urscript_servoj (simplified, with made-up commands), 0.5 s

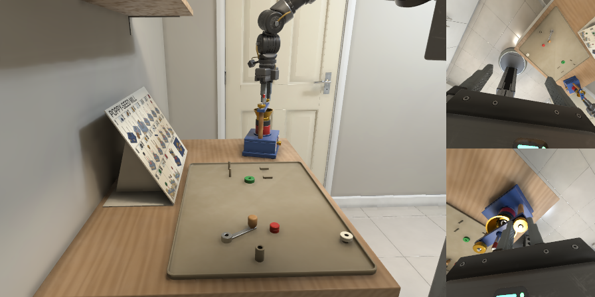R joints 52 113 -94 94 -50 11 -39, 130 -737 1064, 0 0 -100, -91 -40 0, 27. L joints 154 -13 -132 87 -26 64 -156, 454 -49 1432, 0 0 -100, 0 -100 0, 110. Torso joints 934. Base. Camera 876 193 1275, -48 -81 -34, -86 51 -1
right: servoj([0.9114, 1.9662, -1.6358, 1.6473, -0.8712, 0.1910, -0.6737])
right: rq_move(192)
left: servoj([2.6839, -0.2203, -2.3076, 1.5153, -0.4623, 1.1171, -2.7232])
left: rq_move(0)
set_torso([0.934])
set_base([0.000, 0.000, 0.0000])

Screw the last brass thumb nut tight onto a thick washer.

right: servoj([1.0878, 1.9692, -1.6994, 1.6300, -0.9819, 0.1489, 0.3538])
right: rq_move(215)
left: servoj([2.6831, -0.2210, -2.3074, 1.5156, -0.4624, 1.1158, -2.7227])
set_base([0.000, 0.000, -0.0001])
